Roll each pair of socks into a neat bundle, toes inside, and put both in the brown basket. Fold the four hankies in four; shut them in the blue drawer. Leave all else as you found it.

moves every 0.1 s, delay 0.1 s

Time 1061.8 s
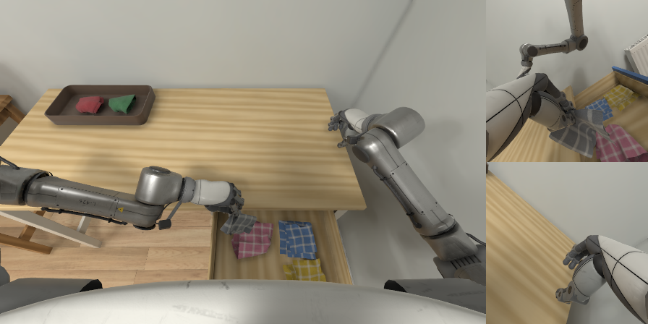C556 R578633366498599516486483598051t513517634i525584635m507584635r489584632e619621260 L493645304540592501408540496000t516462635i526447635m508446637r489449631e368581295 E500556

Lt502480493
Lt502480493
Lt502480493
Lt502480493
Lt502480493
Lt502480493
Lt502480493
Lt502480493
Lt502480493
Lt502480493
Lt502480493
Lt502480493
Lt502480493
Lt502480493
Lt502480493
L498500498t502480493
L496500496t502480493
L492500493t502480493
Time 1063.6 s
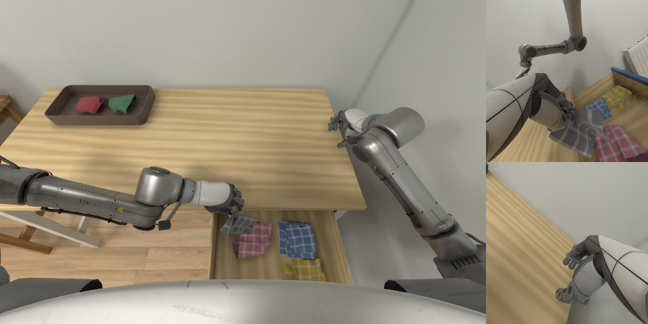C556 R578633366498599516486483598051t513517634i525584635m507584635r489584632e619621260 L492645303539592501408539497000t516462635i526447635m508446637r489449631e367581294 E500556

L489500490500500499500t502480493
L487500489t502480493
L486500489t502480493
L486501489t502480493
L487502489500500499500t502480493
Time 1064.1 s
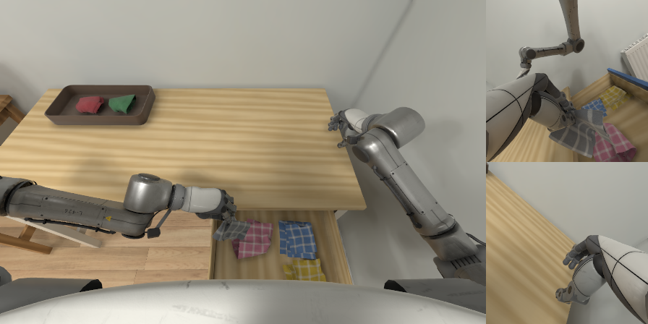C556 R578633366498599516486483598051t513517634i525584635m507584635r489584632e619621260 L486645298540592501408540497000t516462635i526447635m508446637r489449631e362579286 E500556

L487502490t502480493
L487502489t502480493
L487502489t502480493
L488502489t502480493
L487502489500500499500t502480493
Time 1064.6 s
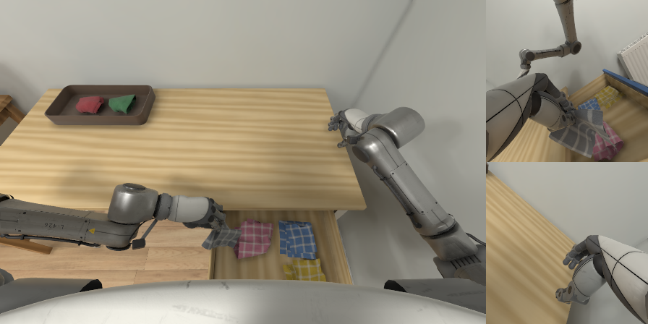C556 R578633366498599516486483598051t513517634i525584635m507584635r489584632e619621260 L479646293541591501409541497000t516462635i526447635m508446637r489449631e356578277 E500556

L487503489t502480493
L487503488t502480493
L488503489t502480493
L488503489t502480493
L488503489t502480493
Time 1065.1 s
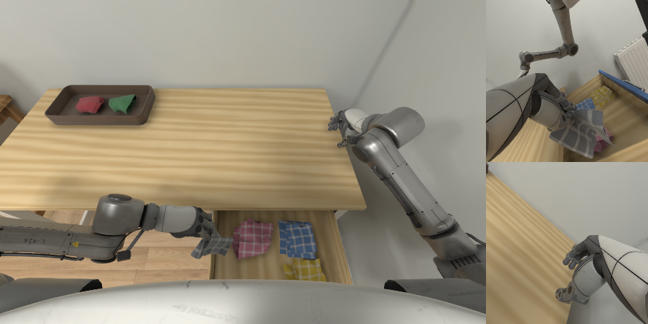C556 R578633366498599516486483598051t513517634i525584635m507584635r489584632e619621260 L472648287542591501409542496000t516462635i526447635m508446637r489449631e352576269 E500556

L488503488t502480493
L488504489t502480493
L487504489500501501500t502480493
L488504489t502480493
L488504490t502480493
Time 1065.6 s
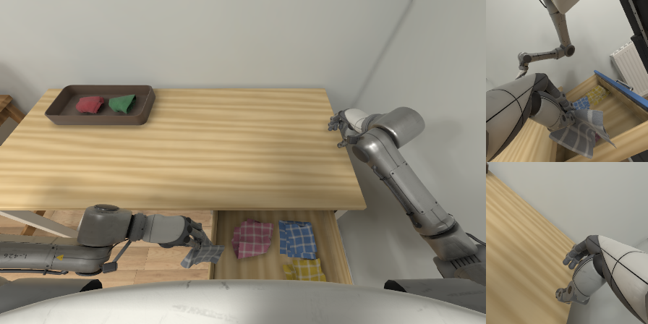C556 R578633366498599516486483598051t513517634i525584635m507584635r489584632e619621260 L465650282541591501409541497000t516462635i526447635m508446637r489449631e349572261 E500556

L488504489500500501500t502480493
L488505489t502480493
L489505489500501501500t502480493
L489506489500501501500t502480493
L489507489t502480493
